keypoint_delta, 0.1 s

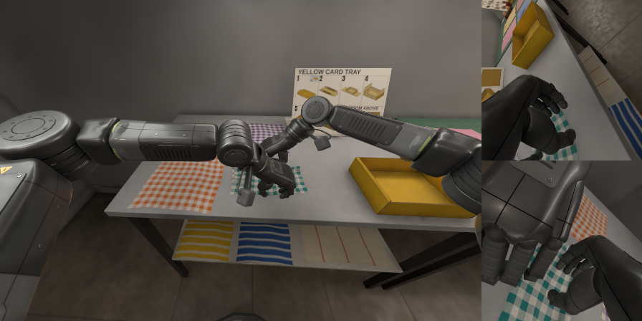R 91 375 373, 0 100 0, -100 0 0, 33, tips 15 23 124, 21 71 126, 4 71 125, -13 71 122, -27 73 109. L 90 375 281, -1 98 21, -100 -1 -1, 34, tips 15 -23 124, 21 -71 125, 4 -71 125, -13 -71 122, -27 -73 109. Base. Head 3 32. Camera 1274, -1 66 75, 100 1 0

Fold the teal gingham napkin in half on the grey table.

R500500501496501501505501501t500500500i500499499m500500500r500500500l500500500 L500500501505500501496500501t500500500i500501500m500500500r500500500l500500500 B539500500
